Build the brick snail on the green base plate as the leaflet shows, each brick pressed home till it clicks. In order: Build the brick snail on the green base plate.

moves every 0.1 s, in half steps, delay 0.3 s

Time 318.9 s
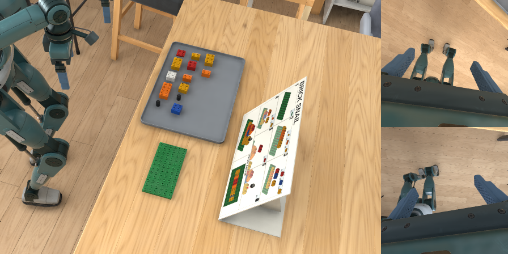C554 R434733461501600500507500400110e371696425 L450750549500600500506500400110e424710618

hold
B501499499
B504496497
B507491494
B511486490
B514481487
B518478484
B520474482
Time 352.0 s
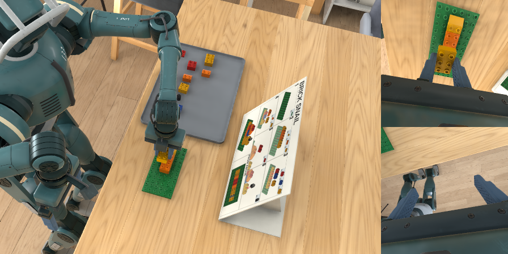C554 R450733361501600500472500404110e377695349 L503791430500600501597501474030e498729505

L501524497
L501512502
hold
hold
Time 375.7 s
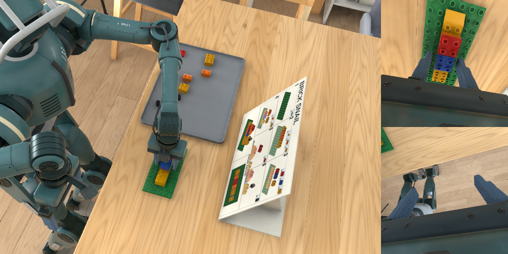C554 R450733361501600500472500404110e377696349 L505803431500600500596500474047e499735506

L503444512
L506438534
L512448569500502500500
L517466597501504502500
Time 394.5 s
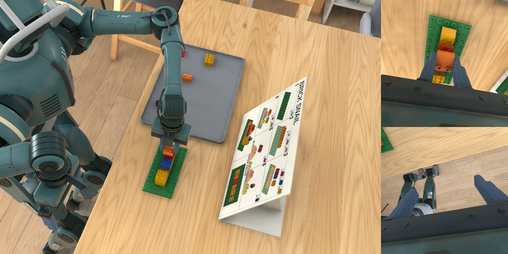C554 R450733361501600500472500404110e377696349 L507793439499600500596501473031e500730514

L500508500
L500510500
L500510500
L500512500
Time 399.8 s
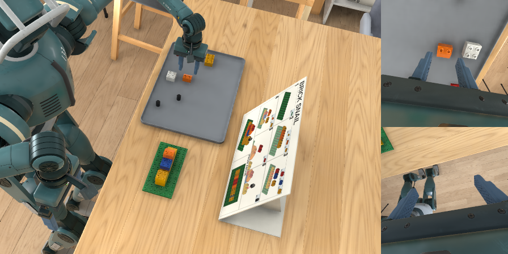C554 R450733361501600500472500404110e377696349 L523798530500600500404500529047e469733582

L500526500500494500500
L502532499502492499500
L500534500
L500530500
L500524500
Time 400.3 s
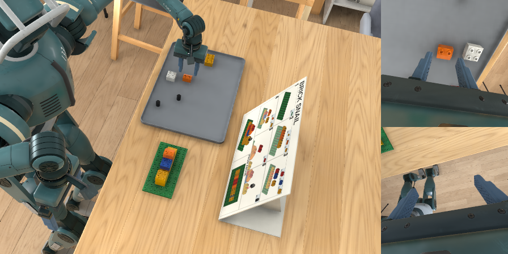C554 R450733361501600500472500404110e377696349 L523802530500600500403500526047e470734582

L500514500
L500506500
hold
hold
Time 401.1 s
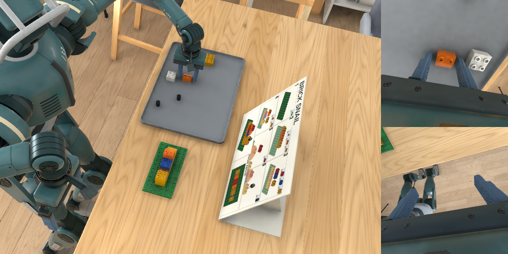C554 R450733361501600500472500404110e377696349 L523808530500600500403500524043e470736581

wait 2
L500498500
L500488500
L499476498
L499454496498506501500
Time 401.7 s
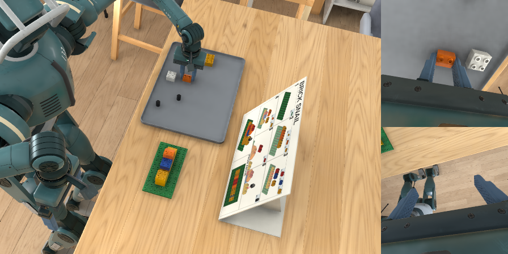C554 R450733361501600500472500404110e377696349 L523808530500600500403500524031e470736581

L499436491498516501500
L496424476500536500500
L492426459500558500500
L490438442500570500500e526468473
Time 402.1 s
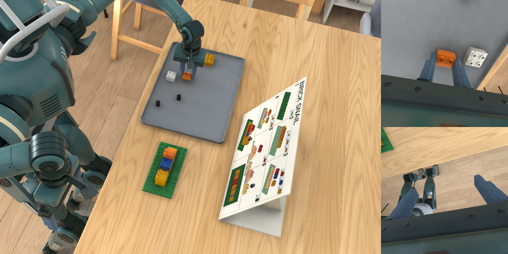C554 R450733361501600500472500404110e377696349 L523801529500600500404500527031e469734582

L488454428500574500500
L485470419500576500500
L484482415500576500500
L484490415500576500500
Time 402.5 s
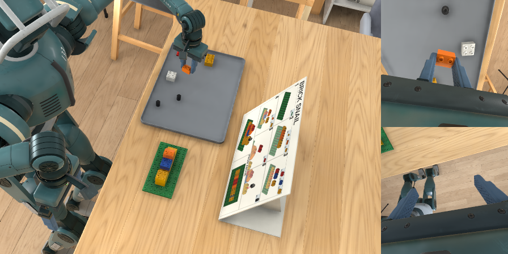C554 R450733361501600500472500404110e377695349 L521787520500600500424500564031e474728577

L483496413497576499500
L483498413497576499500e537484444
L484498415500574500500e537484437
L485498412500574500500e537488432
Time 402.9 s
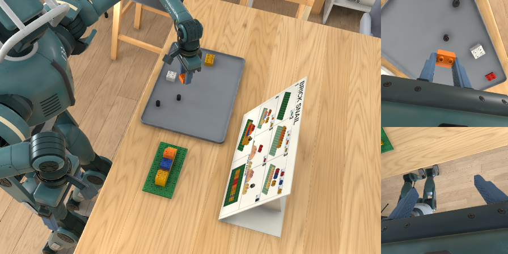C554 R450733361501600500472500404110e377696349 L518783502500600501470499595031e483725567

L483498413498576501500e534494432
L483498413497576499500e530494430
L484498415499576498500
L483498413499576498500
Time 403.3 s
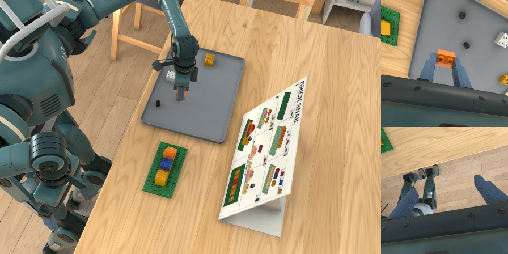C554 R450733361501600500472500404110e377695349 L514783483500600500524500597031e491722553

L485498412499576498500
L485498412500576500500
L484498415500576500500
L484500415497574499500
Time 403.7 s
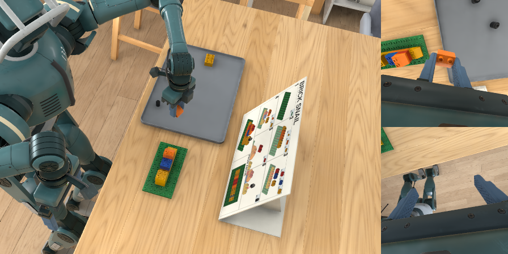C554 R450733361501600500472500404110e377696349 L511782465500600500572500569031e497722537

L484498415497574499500
L483500417499572498500
L485504423499566498500
L488522443500550500500
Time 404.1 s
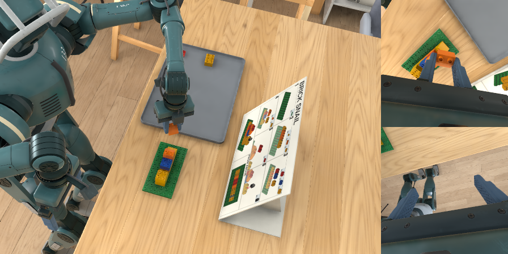C554 R450733361501600500472500404110e377696349 L508782449500600500596500528031e499723524

L493534461500534500500
L498536479499518498500
L500528493499508498500
L499516498
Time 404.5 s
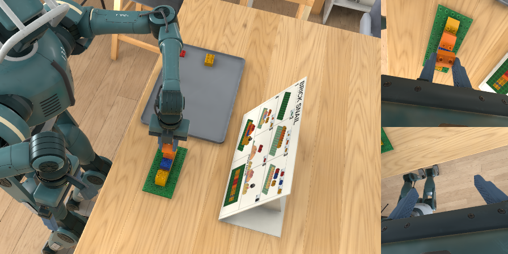C554 R450733361501600500472500404110e377696349 L505785432500600500598500479031e498728507

L498508501
hold
hold
hold
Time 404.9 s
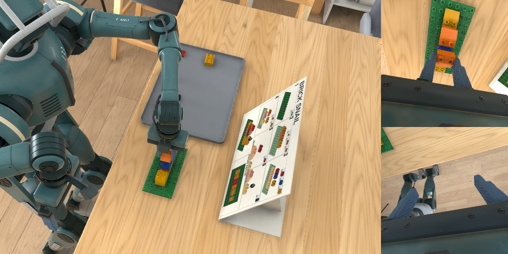C554 R450733361501600500472500404110e377696349 L505790430500600500596499473031e499730506

L500506500
L500512500
L500518500
L500520500e500502500
L501518502
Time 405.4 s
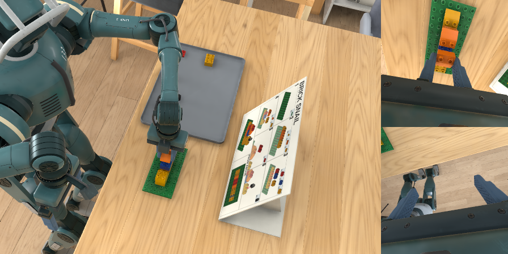C554 R450733361501600500472500404110e377696349 L505791431500600500596500473031e499730506

L502516503
L499512503
L500510500
L500508500
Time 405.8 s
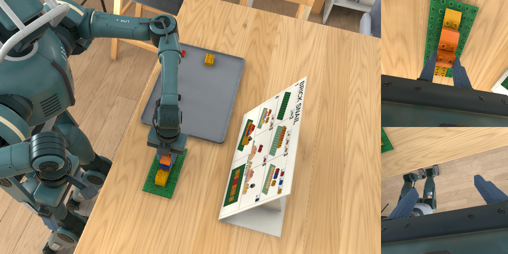C554 R450733361501600500472500404110e377696349 L505795431500600500596499473031e499731506

L500508500
L500510500
L500512500
L500516500502502499500
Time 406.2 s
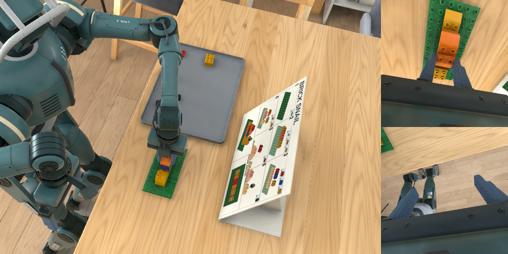C554 R450733361501600500472500404110e377696349 L505796431500600500596500474031e499732506

L500520500
L500518500503500501500
L501516502502500503500
L501516502499500503500
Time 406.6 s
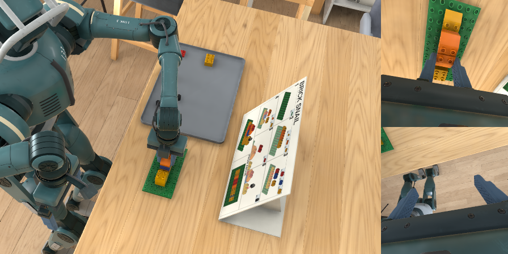C554 R449733361501600500472500404110e377695349 L505798431501600500596499473031e499733506

L500514500497500499500
L500508500
L500502500500500500500
L500500500
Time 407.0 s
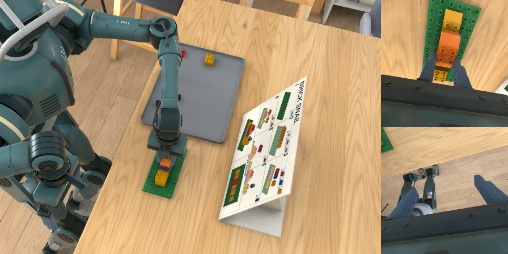C554 R449733361501600500472500404110e377696349 L505798431500600500596500473031e499733506

hold
hold
L500500500502500499516
hold
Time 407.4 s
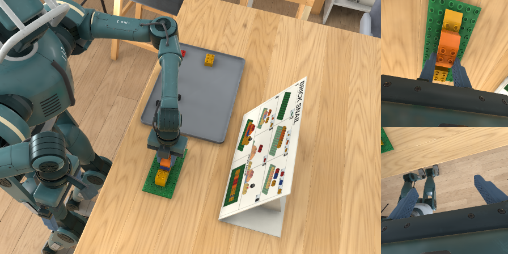C554 R450733361501600500472500404110e377696349 L505798431500600500596500473031e499733506

hold
hold
L500494500
L500484500
L502466503
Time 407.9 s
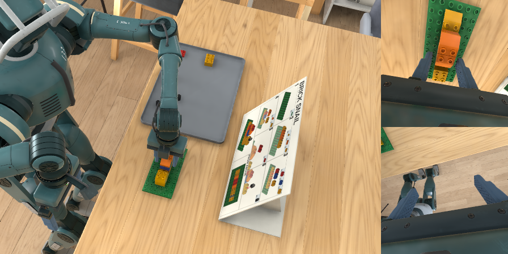C554 R450733361501600500472500404110e377696349 L505798431501600500596499473047e499733506

L503446508
L510438529
L519448562498498501500
L530466588
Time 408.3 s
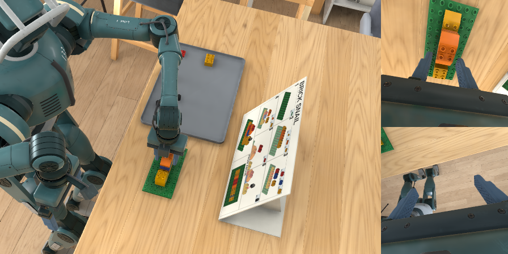C554 R450733361501600500472500404110e377696349 L505794431501600500596499473047e499731506

L532486599501498502500
L534498602
L534504602
L534506602500498500500
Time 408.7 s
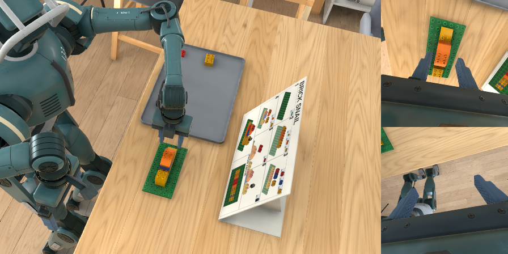C554 R450733361501600500472500404110e377696349 L510783445501600499596499474047e499726523

L533508603e481506587
L533508603e476504583
L533506600501498502500e473508578
L534506602e469510576
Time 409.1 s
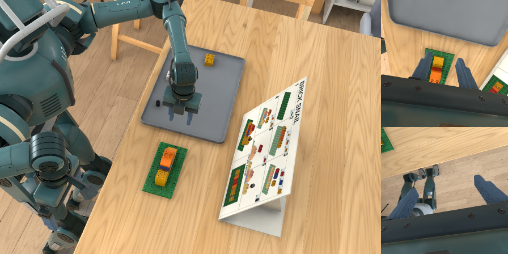C554 R450733361501600500472500404110e377696349 L517784467501600500597499475047e496728543

L534506602
L534506602502498499500
L533508600
L534508602500498500500
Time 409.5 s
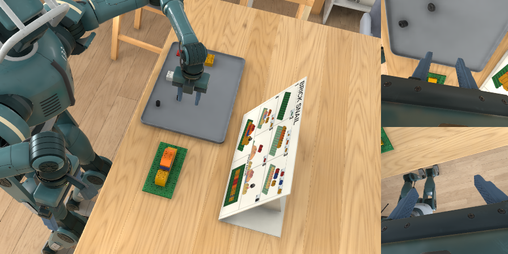C554 R450733361501600500472500404110e377696349 L523785489500600500597500476047e489729559

L534506602500498500500
L534506602
L534506602
L534506602500498500500e471504532
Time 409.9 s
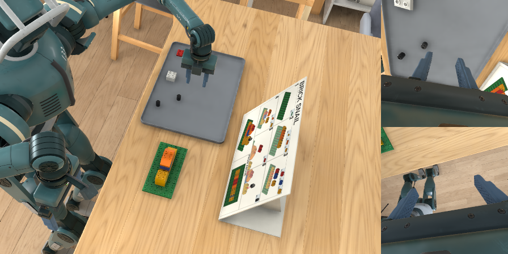C554 R450733361501600500472500404110e377696349 L530787510500600499597500477047e482733570

L534506602e477498523
L531510597502498499500e482506519
L528516589e486510514
L523526574
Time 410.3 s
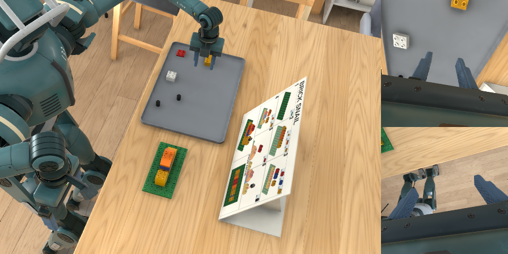C554 R450733361501600500472500404110e377695349 L537788532500600499598500478047e475734577

L516538549500498500500
L509536525
L504530509
L501518502502500499500
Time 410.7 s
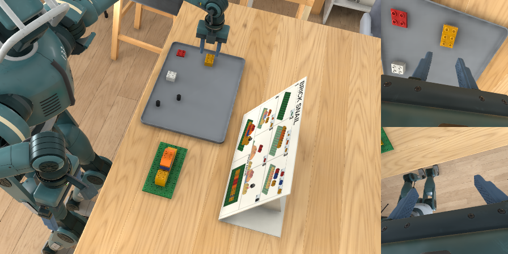C554 R450733361501600500472500404110e377696349 L543792549500600499598500479047e473736579

hold
L500502500
hold
hold
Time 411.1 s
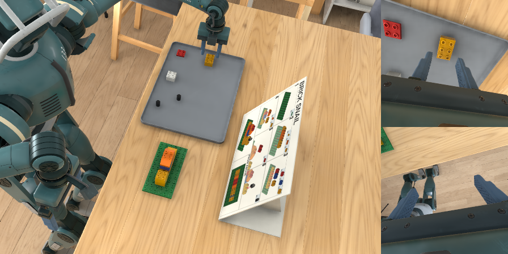C554 R450733361501600500472500404110e377696349 L543798551500600500598500480047e473737579

L500506500
L500514500
L500526500
L500532500
L500534500
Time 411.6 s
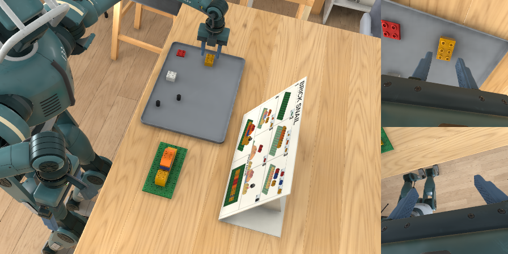C554 R450733361501600500472500404110e377696349 L543799551500600500598500480047e473737579

L500532500
L500522500
L500514500
hold
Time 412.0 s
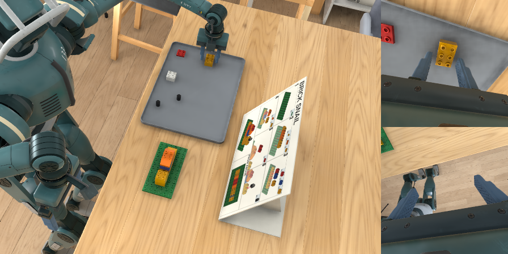C554 R450733361501600500472500404110e377696349 L543806551500600500598500480047e474739579

hold
hold
L499500498500498500460
L500500500500498500460
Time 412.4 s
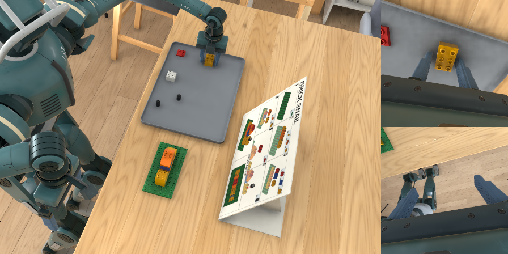C554 R450733361501600500472500404110e377696349 L544808551500600500598500480047e474740579

L500500500500500500460
L500500500500500500467
hold
hold
L500494500
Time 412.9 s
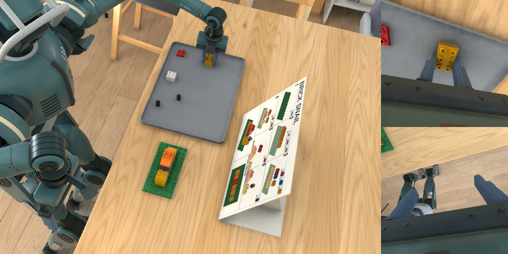C554 R450733361501600500472500404110e377696349 L544808551500600500598500480031e474740579

L500482500
L501462497
L498438494
L493422478
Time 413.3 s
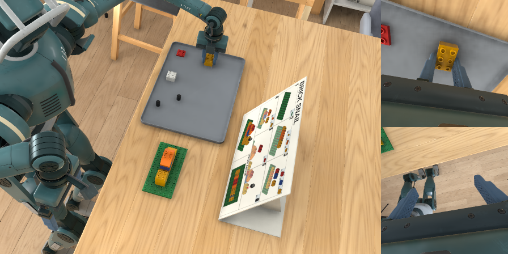C554 R450733361501600500472500404110e377696349 L543806551500600500598500480031e474740579

L486416457500502500500
L479426432
L472446411499502503500e517474482
L468470398499502503500
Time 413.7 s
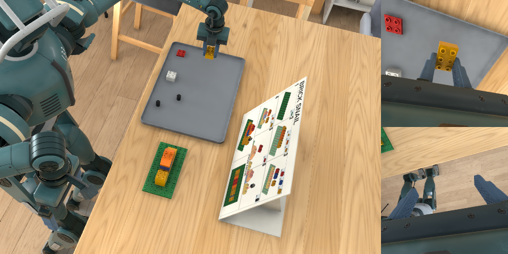C554 R450733361501600500472500404110e377696349 L542791547501600500598499480031e473736579

L466484395
L465494393500502500500
L465498393
L464500392
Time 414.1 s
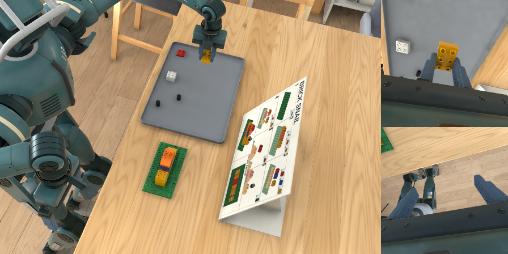C554 R450733361501600500472500404110e377696349 L537783529500600500598500479031e476733576

L464498392498502501500e534482451
L465498393
L467498392
L464498392498502501500
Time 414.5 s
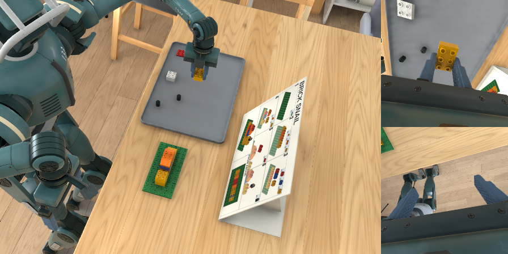C554 R450733361501600500472500404110e377696349 L528783504500600501597500478031e485730566

L464498392
L465498393499502498500
L465498393
L465498393500502500500e522488411
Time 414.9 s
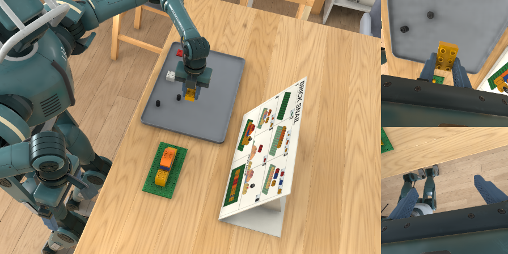C554 R450733361501600500472500404110e377696349 L521783481499600500597501476031e493727551

L465498393e517490407
L467498392e511490404
L467498392497502499500
L465498393
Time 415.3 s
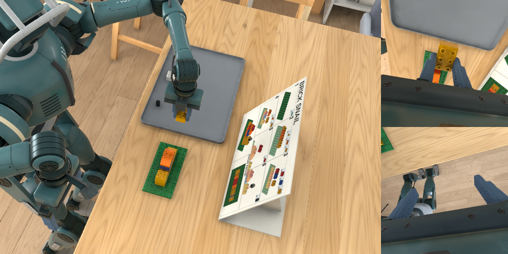C554 R450733361501600500472500404110e377695349 L514782458500600501597500475031e498725532

L465498393499502498500
L465500393
L467500400500502500500
L472510415
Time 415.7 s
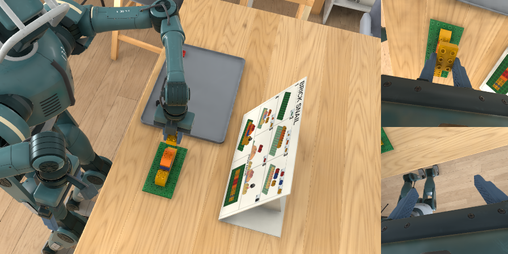C554 R450733361501600500472500404110e377695349 L508782439500600500597500474031e499725516

L482526440
L489538466
L496534486
L499524496
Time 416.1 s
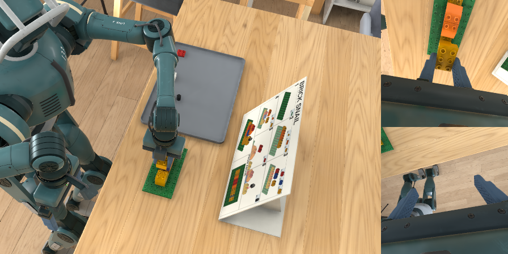C554 R450733361501600500472500404110e377695349 L501783419500600501596501473031e495726496

hold
L500504500
hold
hold
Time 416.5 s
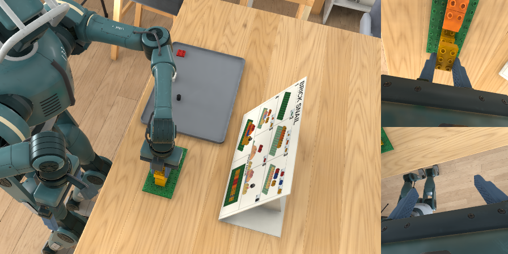C554 R450733361501600500472500404110e377695349 L501790416500600500596500473031e494730491

L501506502
L500514500
L500518500
L500518500
L500518500
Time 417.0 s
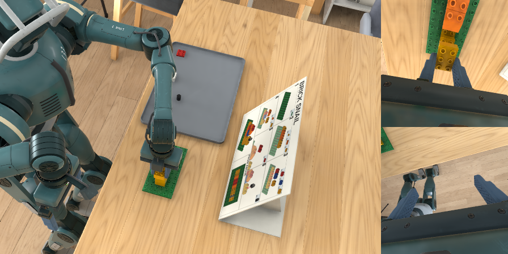C554 R450733361501600500472500404110e377695349 L501791416500600500596500473031e494730491

L500518500
L500514500
L500510500
L500508500
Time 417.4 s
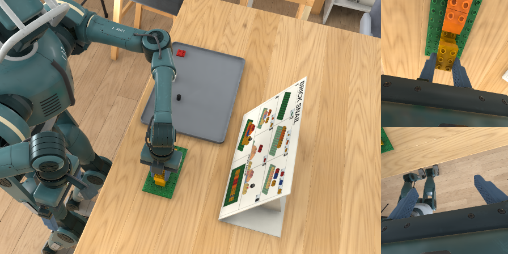C554 R450733361501600500472500404110e377695349 L501795416500600500596500473031e495733491

L500508500
L500510500
L500512500
L500518500
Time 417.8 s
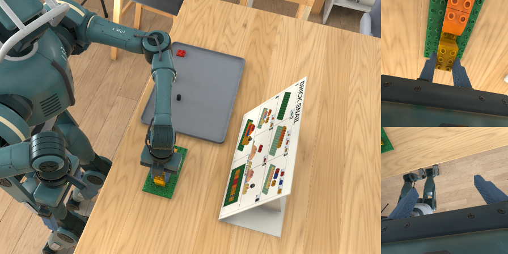C554 R450733361501600500472500404110e377695349 L501797416500600500596500473031e495733491

L500522500502500499500
L500518500500500500500
L500516500499500503500
L500516500497500502500
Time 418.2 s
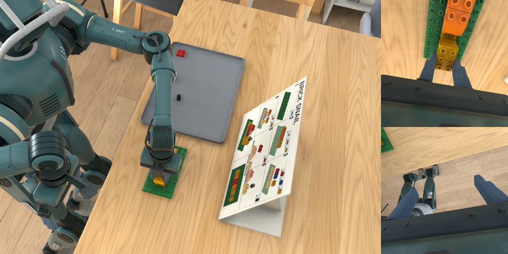C554 R449733361501600500472500404110e377695349 L501798416501600500596500474031e495734490

hold
L500508500498500501500
L498502501
hold
L500500500
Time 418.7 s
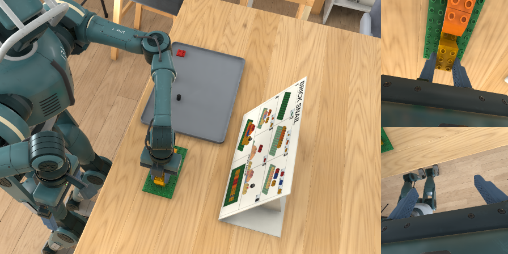C554 R449733361501600500472500404110e377696349 L501798416500600499596500474031e495734491

hold
hold
L500500500500500500516
hold
hold
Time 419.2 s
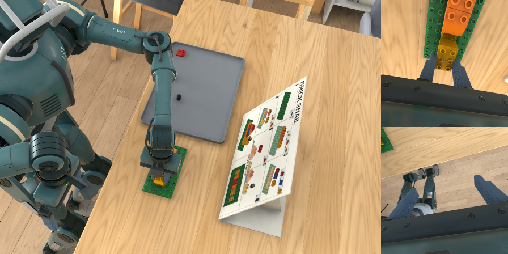C554 R450733361501600500472500404110e377695349 L501798416500600499596500474031e495734491

hold
L500498500
L500488500
L501474502
